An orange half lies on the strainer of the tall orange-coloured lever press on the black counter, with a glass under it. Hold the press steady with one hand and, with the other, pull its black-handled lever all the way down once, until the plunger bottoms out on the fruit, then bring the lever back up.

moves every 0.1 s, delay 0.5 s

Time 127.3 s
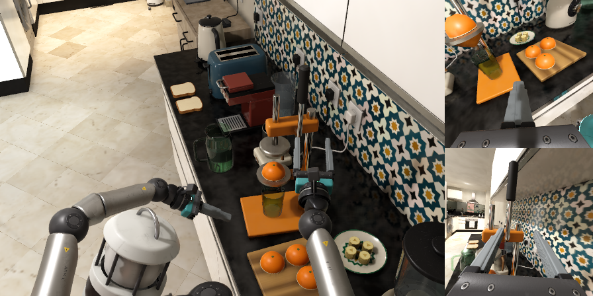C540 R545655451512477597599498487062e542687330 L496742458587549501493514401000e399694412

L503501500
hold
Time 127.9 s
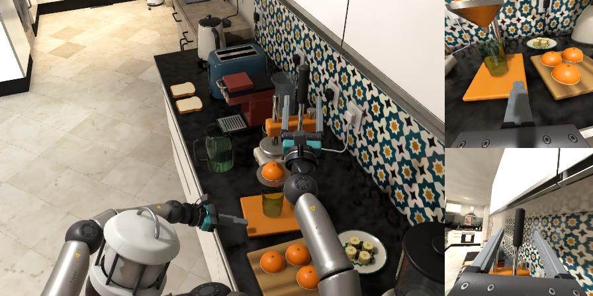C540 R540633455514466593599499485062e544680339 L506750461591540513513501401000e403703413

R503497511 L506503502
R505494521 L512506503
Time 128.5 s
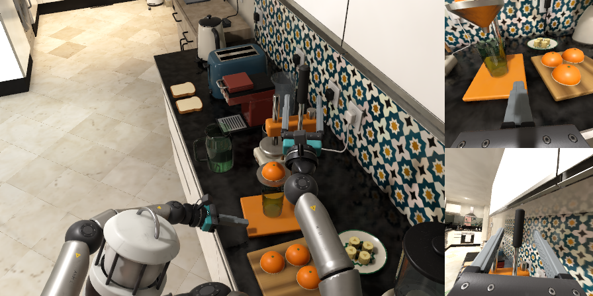C540 R540632456513465593599499485062e544679341 L506750461591540514514501401000e403704413

R503495512 L502505500
R501497506
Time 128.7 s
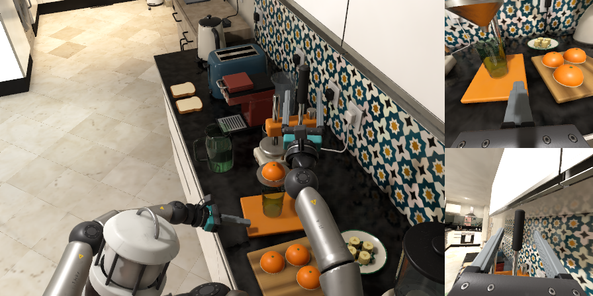C540 R541631462513466593599499485062e545677347 L509752462591540513514501401000e407706413

hold
hold
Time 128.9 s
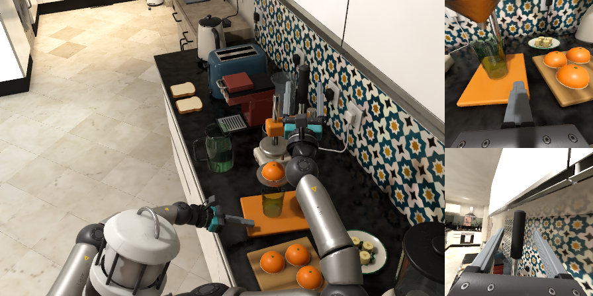C540 R542628469513466593599499485062e546675354 L512754463591540513514501401000e410708412

hold
hold
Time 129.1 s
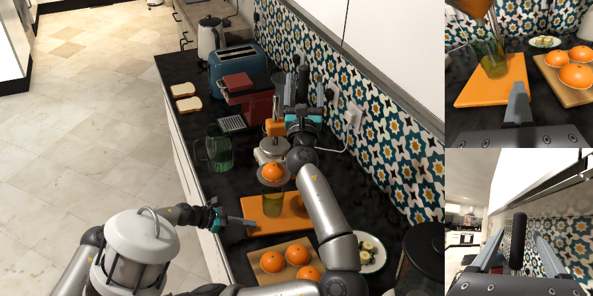C540 R542627473513466593599499485055e546674356 L512756463591540513514501401000e411709412

hold
hold
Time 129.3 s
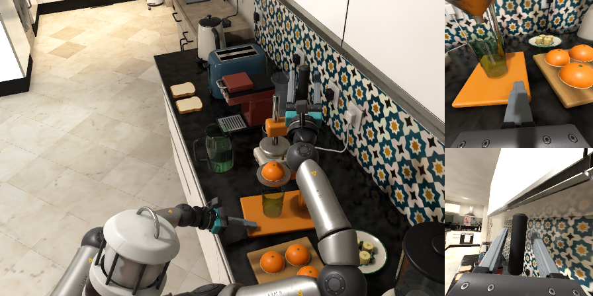C540 R543626474513466593599499485037e546673357 L512756463591540513514501401000e411709412

R500500500
L500502500
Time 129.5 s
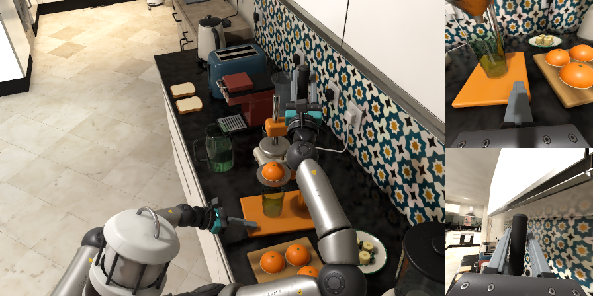C540 R543626474513466593599499485031e546673357 L512756463591540513514501401000e411709412

L500504500
hold
L500502500
L500502500
L500503500
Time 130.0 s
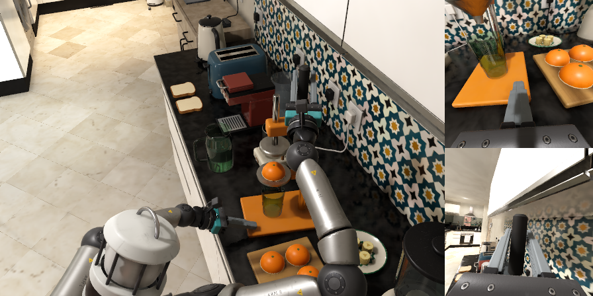C540 R543626474513466593599499485031e546673357 L512756463591540513514501401000e411709412

hold
hold
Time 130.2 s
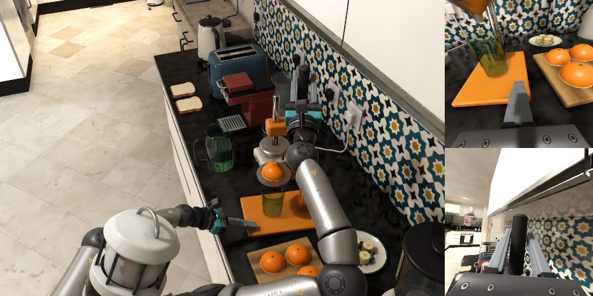C540 R543626474513466593599499485031e546673357 L512757463591540513514501401000e411710412

hold
L500501500
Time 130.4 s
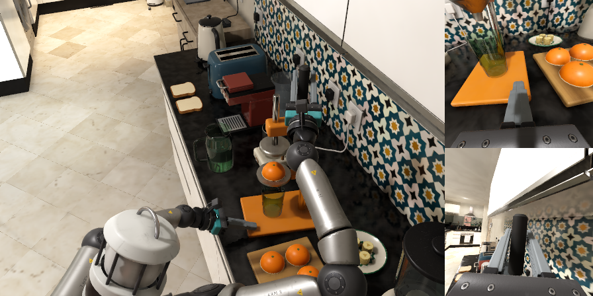C540 R543626474513466593599499485031e546673357 L512757463591540513514501401000e411710412

L500502500
L500503500
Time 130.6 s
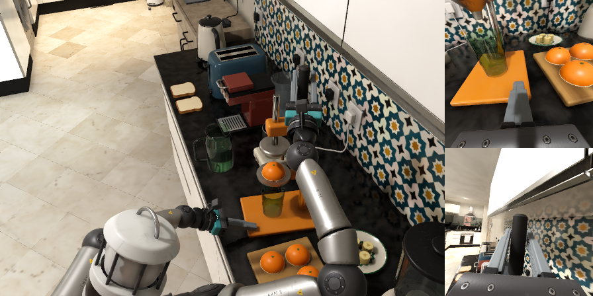C540 R543626474513466593599499485031e546673357 L512758463591540513514501401000e411711412

L500504500
hold
L500505500
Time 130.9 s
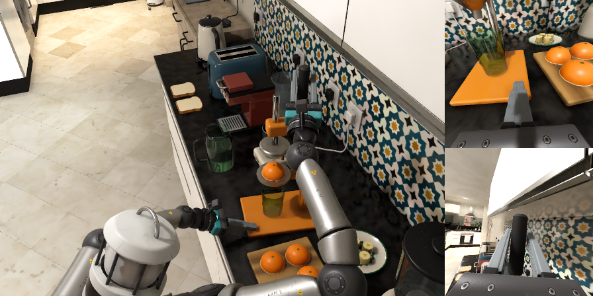C540 R543626474513466593599499485031e546673357 L512758463591540513514501401000e411711412

hold
hold
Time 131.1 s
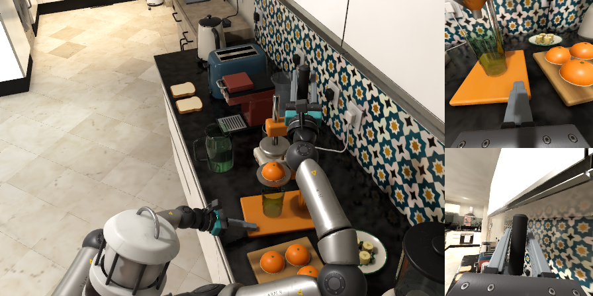C540 R543626474513466593599499485031e546673357 L512758463591540513514501401000e411711412

R496501500500500497500
R489501500499500493500
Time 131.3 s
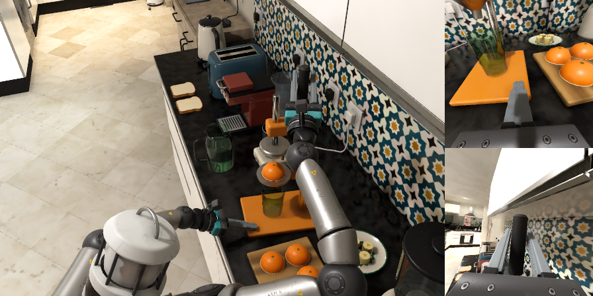C540 R543626474513466593599499485031e546673357 L512758463591540514514501401000e411711412

R480502499498500488500
R470504498497499482500 L499505500
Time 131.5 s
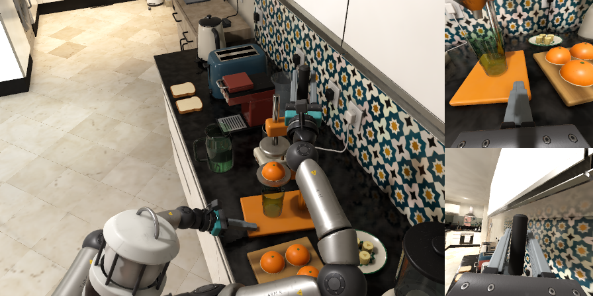C540 R542626474513466593599499485031e546673357 L512758463591539514514501401000e411712412

R463509498497499477500
R461513498497500474500
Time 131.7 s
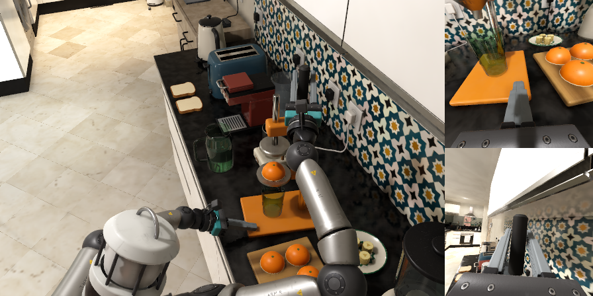C540 R542626473513465593599497485031e546674357 L512758463591539514514501401000e411712412

R461518498496500473500 L499506500
R462521498496499473500
